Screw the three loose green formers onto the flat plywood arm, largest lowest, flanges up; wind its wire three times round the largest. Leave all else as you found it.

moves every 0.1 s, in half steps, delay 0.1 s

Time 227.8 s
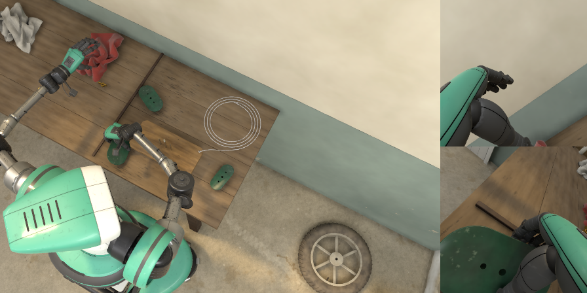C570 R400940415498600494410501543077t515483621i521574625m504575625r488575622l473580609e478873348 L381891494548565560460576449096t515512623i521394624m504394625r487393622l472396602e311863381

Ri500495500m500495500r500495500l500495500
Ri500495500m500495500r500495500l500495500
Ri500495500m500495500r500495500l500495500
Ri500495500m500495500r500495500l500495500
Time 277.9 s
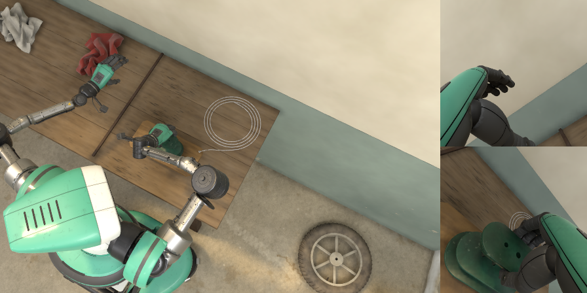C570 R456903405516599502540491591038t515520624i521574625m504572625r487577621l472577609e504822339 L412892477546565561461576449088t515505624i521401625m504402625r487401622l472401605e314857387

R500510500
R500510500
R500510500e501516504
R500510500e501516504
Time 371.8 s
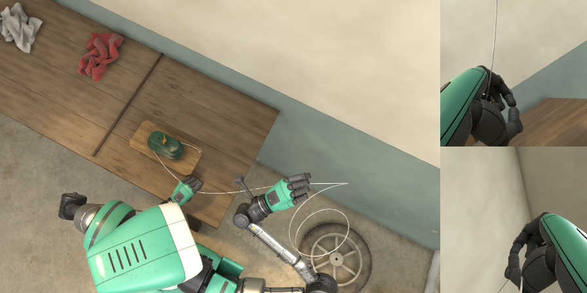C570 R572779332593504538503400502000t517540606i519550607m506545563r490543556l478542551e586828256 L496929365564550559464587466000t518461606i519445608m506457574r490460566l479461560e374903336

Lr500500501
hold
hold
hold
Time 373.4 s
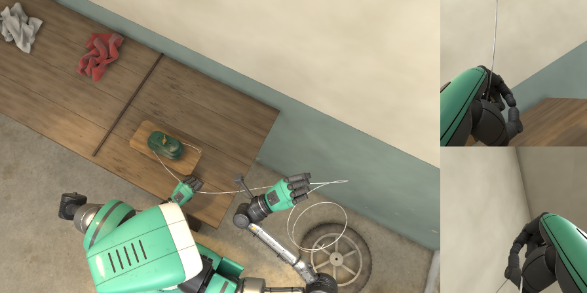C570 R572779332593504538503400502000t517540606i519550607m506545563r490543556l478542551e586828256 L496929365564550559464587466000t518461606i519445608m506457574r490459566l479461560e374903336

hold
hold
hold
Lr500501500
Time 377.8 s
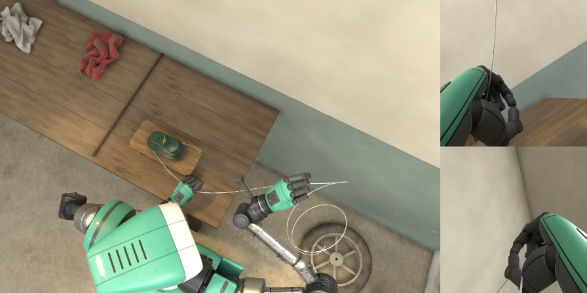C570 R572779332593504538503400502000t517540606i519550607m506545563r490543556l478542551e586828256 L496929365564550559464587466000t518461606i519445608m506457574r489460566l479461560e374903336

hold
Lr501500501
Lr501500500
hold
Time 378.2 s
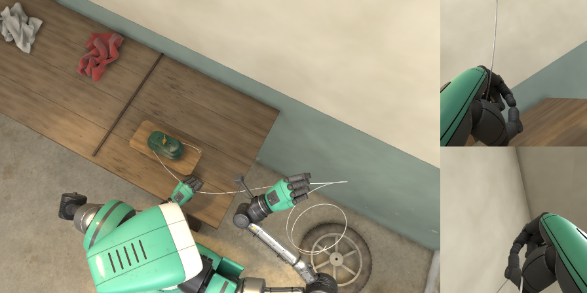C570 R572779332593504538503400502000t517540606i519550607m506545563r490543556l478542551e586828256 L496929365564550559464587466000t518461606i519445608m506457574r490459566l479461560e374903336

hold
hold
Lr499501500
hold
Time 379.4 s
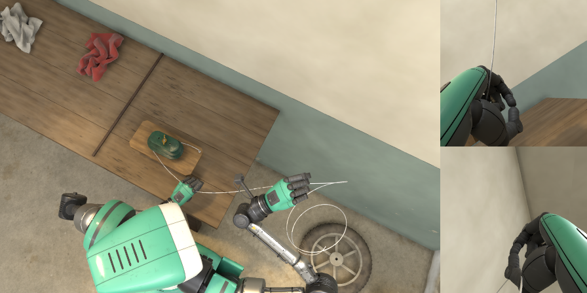C570 R572779332593504538503400502000t517540606i519550607m506545563r490543556l478542551e586828256 L496929365564550559464587466000t518461606i519445608m506457574r490460566l479461560e374903336

hold
hold
hold
hold
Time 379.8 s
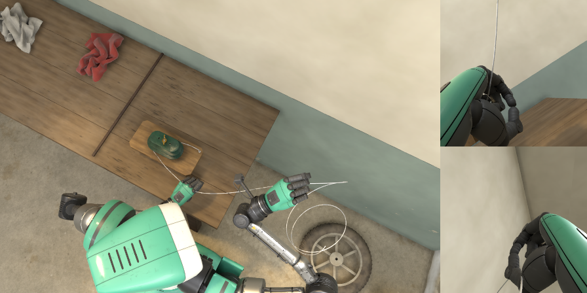C570 R572779332593504538503400502000t517540606i519550607m506545563r490543556l478542551e586828256 L496929365564550559464587466000t518461606i519445608m506457574r491460566l479461560e374903336

hold
R501502502 L510500496500498500500
R501504504500502500500 L522502494r499500500
R501508507 L533504492500500503500
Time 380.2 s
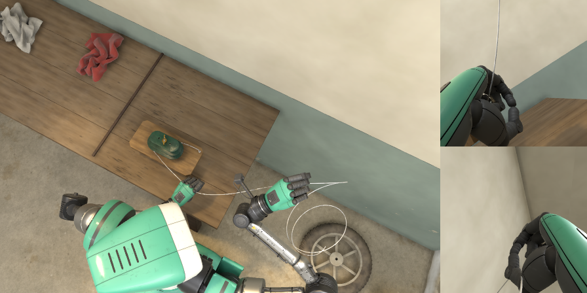C570 R572779332593504537503400501000t517540606i519550607m506545563r490543556l478542551e586828257 L498929365563550559464587466000t518461606i519445608m506457574r490460566l479461560e376905335

R501508510 L540506491498502504500
R502510511 L543506489498504504500
R502510511 L546506486497504503500
R501510510 L546506486497504503500
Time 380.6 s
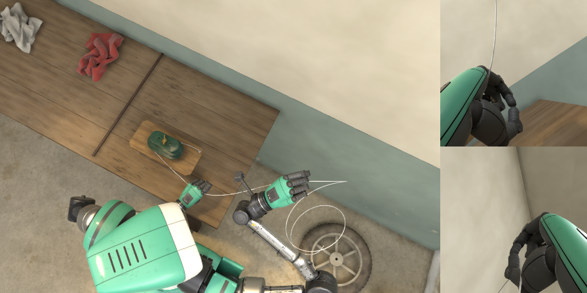C570 R573781334593504537503400502000t517540606i519550607m506545563r490543556l478542551e586828258 L507930363564552557461585465000t518461606i519445608m506457574r490460566l478461559e383911334

R502510509500498500500 L545504487497504503500
R502508509 L535504491
R501504507 L526502493500502503500
R500502503 L514502495i500500501
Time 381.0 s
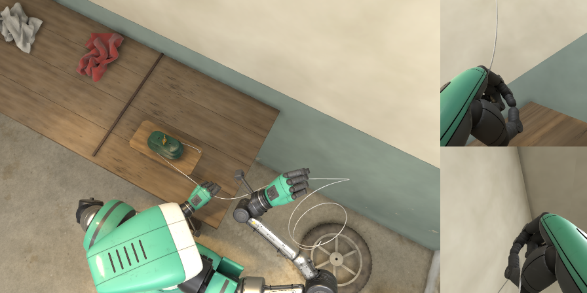C570 R573783336592504538503400502000t517540606i519550607m506545563r490543556l478542551e586828259 L515931361564554554459584465000t518461606i519445608m506457574r490460566l479461560e389915333

hold
L500500497500500500500
Li500501500
hold
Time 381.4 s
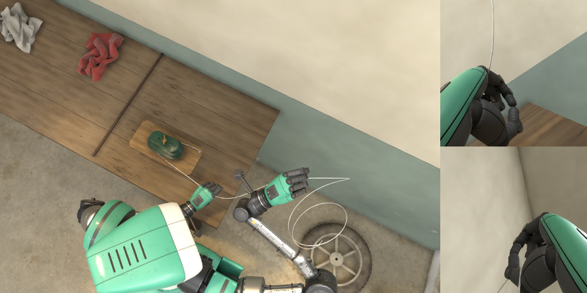C570 R573783336592504538503400502000t517540606i519550607m506545563r490543556l478542551e586829259 L515931361564554554459584465000t518461606i519445609m506457574r490460566l479461560e389915333

hold
Li500501499
R502500499
hold
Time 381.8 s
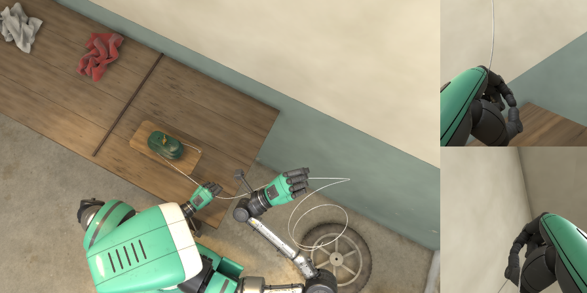C570 R573783336593504538503400502000t517540606i519550607m506545563r490543556l478542551e586829259 L515931361564554554459584465000t518461606i519445608m506457574r490460566l479461560e389915333

hold
hold
hold
hold
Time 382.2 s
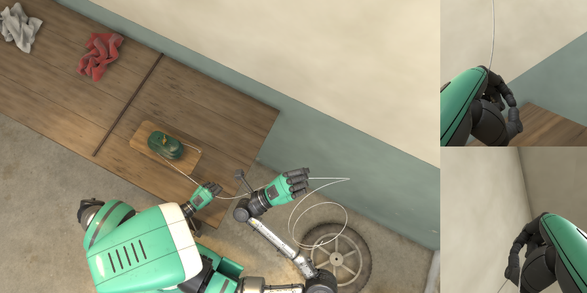C570 R573783336592504538503400502000t517540606i519550607m506545563r490543556l478542551e586829259 L515932361564554554459584465000t518461606i519445608m506457574r490460566l479461560e389915333

hold
hold
hold
hold
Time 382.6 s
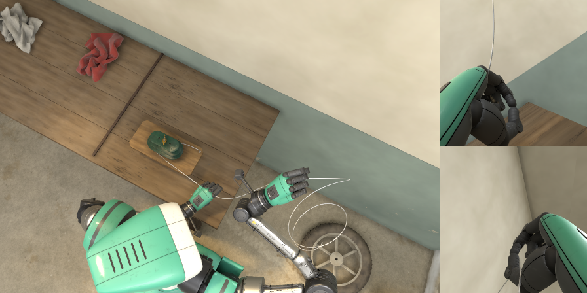C570 R573783336593504538503400502000t517540606i519550607m506545563r490543556l478542551e586829259 L515932361564554554459584465000t518461606i519445608m506457574r490460566l479461560e389915333

hold
hold
hold
hold
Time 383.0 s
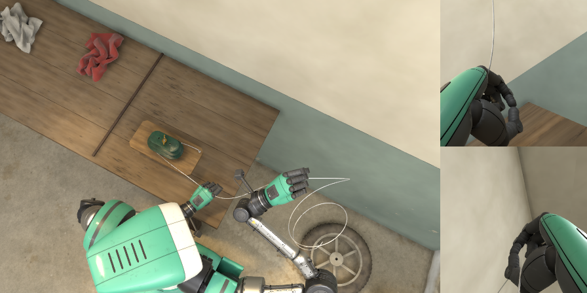C570 R573783336592504538503400502000t517540606i519550607m506545563r490543556l478542551e586829259 L515932361564554554459584465000t518461606i519445608m506457574r490460566l479461560e389915333

hold
Li499500500
hold
hold
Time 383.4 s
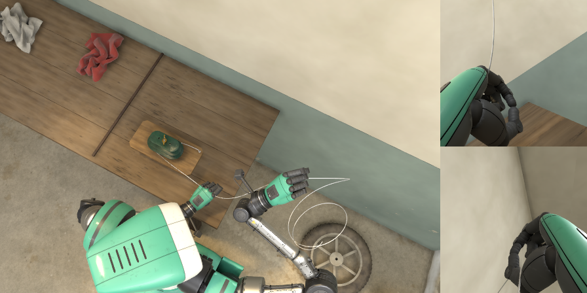C570 R573783336592504538503400502000t517540606i519550607m506545563r490543556l478542551e586829259 L515932361564554554459584465000t518461606i519445608m506457574r490460566l479461560e389915333

hold
hold
R503506503 L527500506501502502500
R502516506 L554502514500504503500
R506526513 L579504524497506505500e570518519
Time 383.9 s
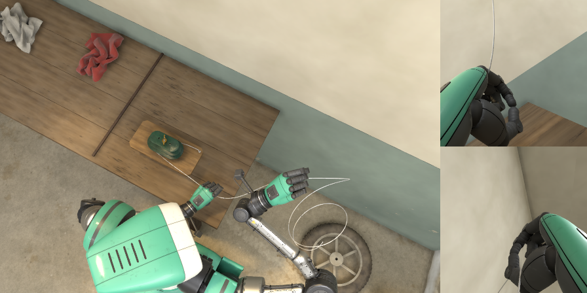C570 R573784337593503538503400501000t517540606i519550607m506545563r490543556l478542551e587829260 L519932361565554553458584466000t518461606i519445608m506457574r490460566l479461560e394916334

R512530516 L593506533497506505500e584516523
R518530521 L597504548497502505500e592512523
R528530526 L592502560495500507500e592504526
R541528528 L583498574495498507500i500500499e587494530
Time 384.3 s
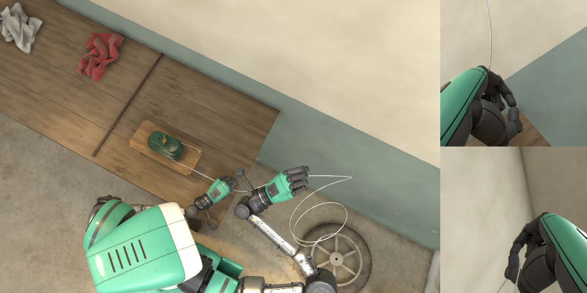C570 R575790341592504538503400502000t517540606i519550607m506545563r490543556l478542551e587832260 L538933370565558549454582465000t518461606i519445608m506457574r490460566l479461560e412919339

R552524532500498500500 L572492586497494505500e581486532
R560518532500496500500 L562482592498492507500e574480536
R565516531 L552470596497490508500e568472539
R566512527 L543458595495490507500e561464542
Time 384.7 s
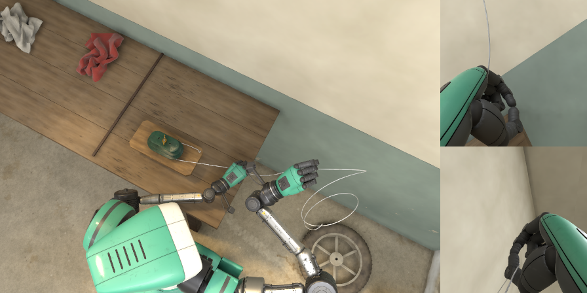C570 R587795348592504539503400502000t517540606i519550607m506545563r490543556l478542551e589836258 L552931388561562550452579461000t518461606i519445607m506457574r490460566l479461560e427915346

R568508523501498502500 L538446595495490507500e555456548
R565506523501496502500 L531442593495492507500i500500501
R562508525498496501500 L524440594495492507500
R555514529497498503500 L512448601495492507500
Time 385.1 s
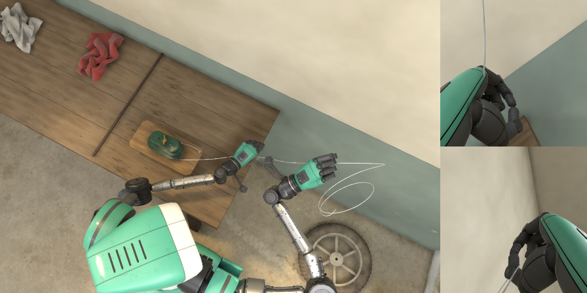C570 R601797353591504540504400501000t517540606i519550607m506545563r490543556l478542551e589839256 L559920408555566551451575455000t518461606i519445608m506457574r490460566l479461560e438905356

R545518533497498505500e499498511 L503458604497492505500
R533524538498498507500e500498518 L493472607497492503500
R524528537498498507500e500500521 L484482607497492503500
R512534535497498505500e500500518 L473494606497494503500
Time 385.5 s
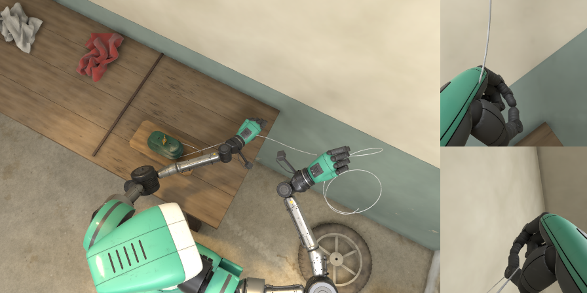C570 R610802361591509541508400503000t517540606i519550607m506545563r490543556l478542551e589839260 L559912430551569552452573451000t518461606i519445608m506457574r490460566l479461560e444895363

R499534530497498505500 L463502604498494504500
R483532520497498505500 L448508599497494505500
R472530514498498504500 L439510591495494504500
R461528510498498504500 L428514584495496504500
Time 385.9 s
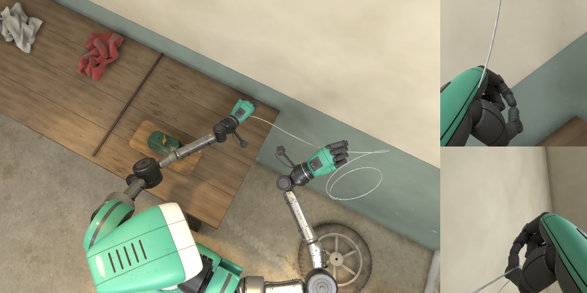C570 R608809366590513542512401506000t517540606i519550607m506545563r490543556l478542551e589839264 L550913451547571552452570448000t518461606i519445608m506457574r490460566l479461560e445888368

R456526507498498504500 L423516578495496504500
R453524507498498504500 L414512575497494503500t500500501
R451522508498498504500 L410508568497496503500
R455520510498498504500e494494521 L407506560497496503500
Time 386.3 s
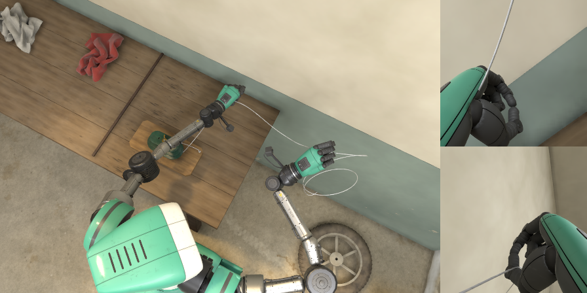C570 R599815368588516544514401507000t517540606i519550607m506545563r490543556l478542551e589840268 L533916468545573552453568444000t518461607i519445608m506457574r490460566l479461560e439883372

R457520511497498503500 L404504557498496501500t500499500
R463522509497498503500 L400506550498496501500
R467526505498498504500 L397506543
R474524501498500504500 L394506534500498500500
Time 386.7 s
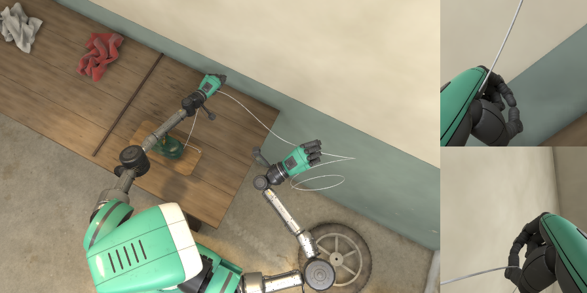C570 R590820370587519545516402509000t517540606i519550607m506545563r490543556l478542551e588840273 L512917480542574552454567442000t518460607i519445608m506457574r490460566l479461560e429880376

R476524497 L393508527500498500500t500500499
R479526494497500503500 L393514517498498501500
R483526493 L392518507497500503500
R485524492500500503500 L392524499494500505500
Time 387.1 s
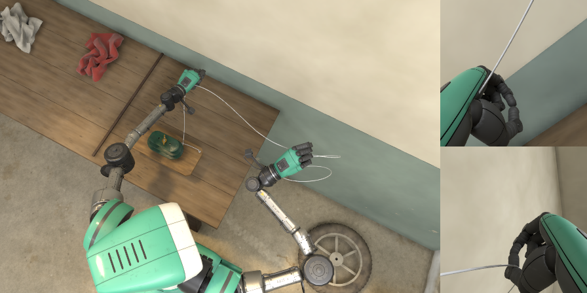C570 R585826370587521545518402510000t517540606i519550607m506545563r490543556l478542551e588841275 L490919485541575553454567441000t518460606i519445608m506457574r490460566l479461560e413880376

R485522492e498502507 L394530489492498507500
R485518492e500498503 L398534480490498506500
R485514492 L405536477488500508500
R488512492 L422530478490500506500t500501500
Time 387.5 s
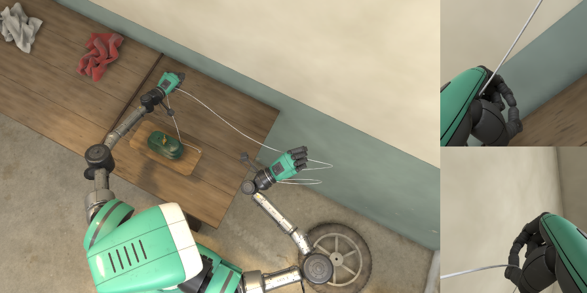C570 R582830368587522545519402510000t517540606i519550607m506545563r490543556l478542551e587841275 L467926482537579549452561437000t518460606i519445608m506457574r490460566l479461560e396877374

R492512497498500501500 L440526480491500505500
R496506498 L467514489
hold
hold
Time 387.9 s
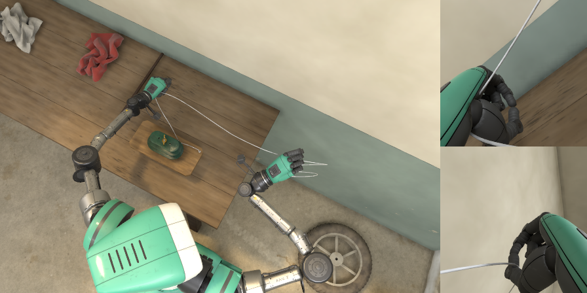C570 R580832367587522545520403510000t517540606i519550607m506545563r490543556l478542551e587842276 L457930479534582545451557434000t518461606i519445608m506457574r490460566l479461560e391876372

hold
L500500500
Lt500499501
hold
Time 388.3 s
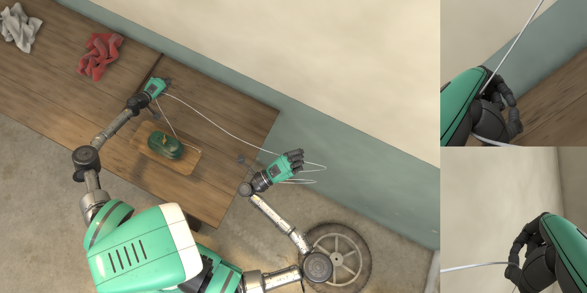C570 R581832367587522545520403510000t517540606i519550607m506545563r490543556l478542551e587842276 L457930479534583545451556434000t518461606i519445608m506457574r490460566l479461560e391876372

R498498501
hold
hold
Lt500500499
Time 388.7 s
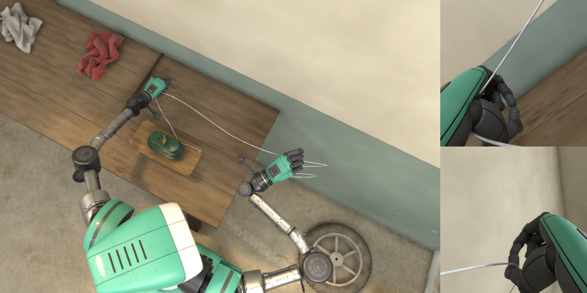C570 R580832367587522545520403510000t517540606i519550607m506545563r490543556l478542551e587842276 L457930479534583545451556434000t518461607i519445608m506457574r490460566l479461560e391876372

Lt499500499
hold
hold
hold
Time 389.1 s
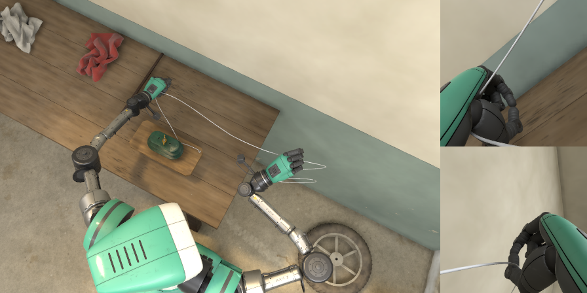C570 R580832367587522545520403510000t517540606i519550607m506545563r490543556l478542551e587842276 L457930479534583545451556434000t517461606i519445608m506457574r490460566l479461560e391876372

hold
hold
hold
Lt501500500
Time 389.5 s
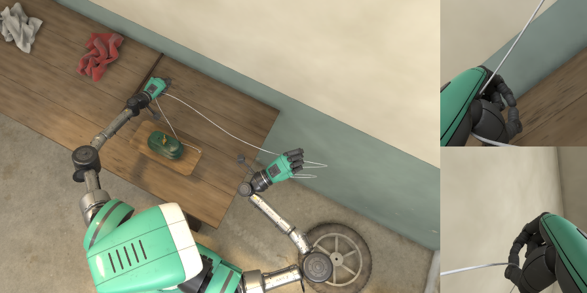C570 R580832367587522545520403510000t517540606i519550607m506545563r490543556l478542551e587842276 L457930479534583545451556434000t517461606i519445608m506457574r490460566l479461560e391876372

hold
hold
hold
hold
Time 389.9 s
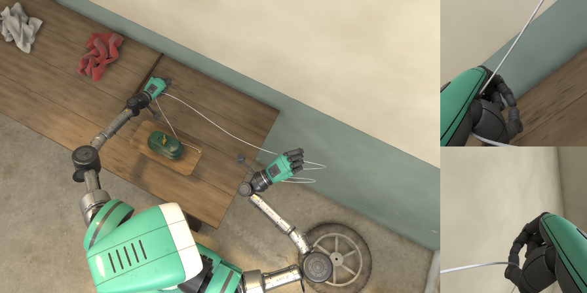C570 R580832367587522545520403510000t517540606i519550607m506545563r490543556l478542551e587842276 L457930479534583545451556434000t518461606i519445608m506457574r490460566l479461560e391876372

hold
hold
hold
hold
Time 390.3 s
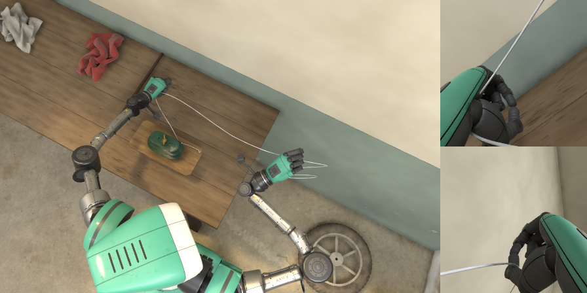C570 R580832367587522545520403510000t517540606i519550607m506545563r490543556l478542551e587842276 L457930479534583545451556434000t518461606i519445608m506457574r490460566l479461560e391876372

hold
hold
hold
Lt499500500
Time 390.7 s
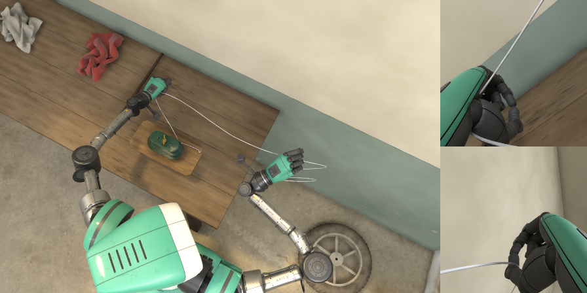C570 R580832367587522545520403510000t517540606i519550607m506545563r490543556l478542551e587842276 L457930479534583545451556434000t518461606i519445608m506457574r490460566l479461560e391876372

hold
hold
hold
hold
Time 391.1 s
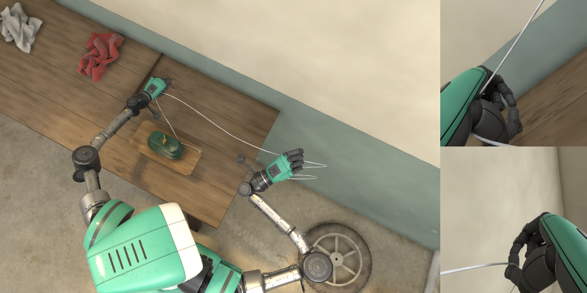C570 R580832367587522545520403510000t517540606i519550607m506545563r490543556l478542551e587842276 L457930479534583545451556434000t517461606i519445608m506457574r490460566l479461560e391876372

hold
hold
hold
hold
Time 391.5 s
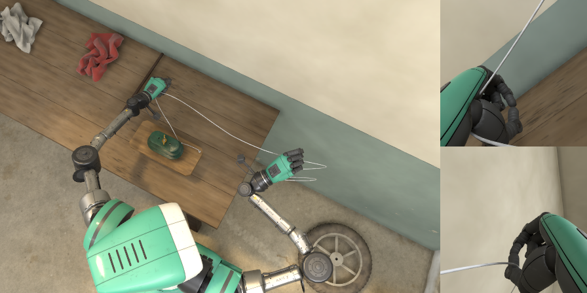C570 R580832367587522545520403510000t517540606i519550607m506545563r490543556l478542551e587842276 L457930479534583545451556434000t517461606i519445608m506457574r490460566l479461560e391876372

hold
Lt501500500
hold
Lt501500499
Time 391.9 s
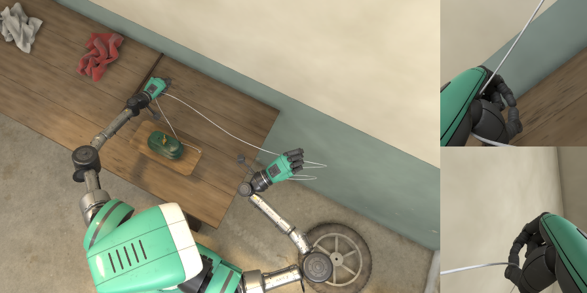C570 R580832367587522545520403510000t517540606i519550607m506545563r490543556l478542551e587842276 L457930479534583545451556434000t517461606i519445608m506457574r490460566l479461560e391876372

hold
hold
hold
hold
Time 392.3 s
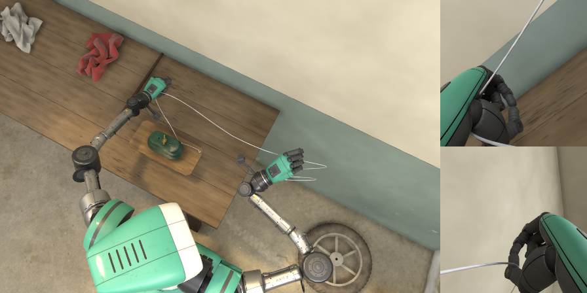C570 R580832367587522545520403510000t517540606i519550607m506545563r490543556l478542551e587842276 L457930479534583545451556434000t518461605i519445608m506457574r490460566l479461560e391876372

Lt499500500
hold
hold
hold
